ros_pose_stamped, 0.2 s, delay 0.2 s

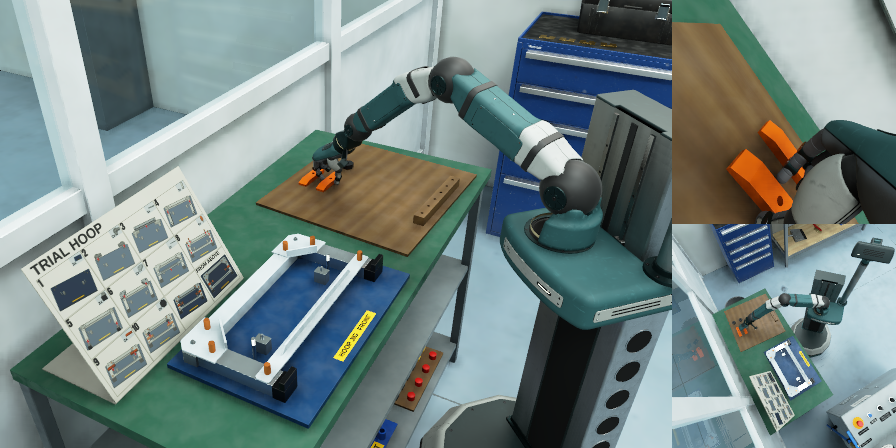R 353 -660 846, -18 -15 -97, 66 -75 0, 20, tips 15 22 124, 16 71 125, 6 43 74. Base. Camera 817 875 1746, -25 -80 -55, -95 30 1
pose: {position: {x: 0.3530, y: -0.6596, z: 0.8464}, orientation: {x: 0.929, y: 0.350, z: -0.112, w: 0.041}}
gripper: {position: 0.0203}
thumb: {thumb_x: 0.0150, thumb_y: 0.0222, thumb_z: 0.1241}
index: {index_x: 0.0156, index_y: 0.0715, index_z: 0.1253}
middle: {middle_x: 0.0062, middle_y: 0.0434, middle_z: 0.0739}
base: {forward: 0.0000, left: 0.0000, turn_left: 0.000}

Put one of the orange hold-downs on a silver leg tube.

pose: {position: {x: 0.3533, y: -0.6599, z: 0.8443}, orientation: {x: 0.929, y: 0.350, z: -0.112, w: 0.041}}
gripper: {position: 0.0168}
thumb: {thumb_x: 0.0150, thumb_y: 0.0262, thumb_z: 0.1241}
index: {index_x: 0.0146, index_y: 0.0674, index_z: 0.1253}
middle: {middle_x: 0.0058, middle_y: 0.0436, middle_z: 0.0735}
